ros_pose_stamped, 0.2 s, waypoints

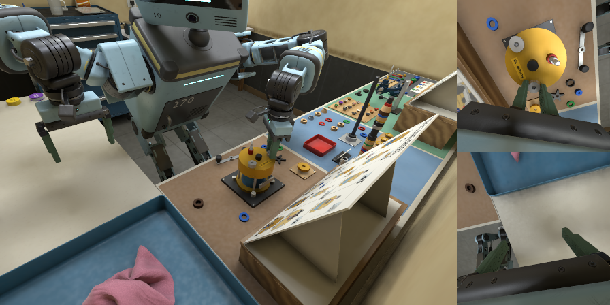R 295 -439 211, 0 0 -100, 0 -100 0, 110. L 514 5 129, 0 0 -100, -84 54 0, 23. Base. Camera 862 -513 577, -57 55 -61, 66 75 6
right_pose: {position: {x: 0.2948, y: -0.4389, z: 0.2109}, orientation: {x: 1.000, y: 0.000, z: 0.000, w: 0.000}}
right_gripper: {position: 0.1100}
left_pose: {position: {x: 0.5137, y: 0.0045, z: 0.1293}, orientation: {x: -0.479, y: 0.878, z: -0.001, w: 0.001}}
left_gripper: {position: 0.0226}
base: {forward: 0.0000, left: 0.0000, turn_left: 0.000}

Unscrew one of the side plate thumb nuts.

right_pose: {position: {x: 0.2946, y: -0.4391, z: 0.2107}, orientation: {x: 1.000, y: 0.000, z: 0.000, w: 0.000}}
left_pose: {position: {x: 0.5120, y: 0.0034, z: 0.1292}, orientation: {x: -0.629, y: 0.777, z: 0.001, w: -0.002}}
left_gripper: {position: 0.0133}
base: {forward: 0.0000, left: 0.0001, turn_left: 0.000}
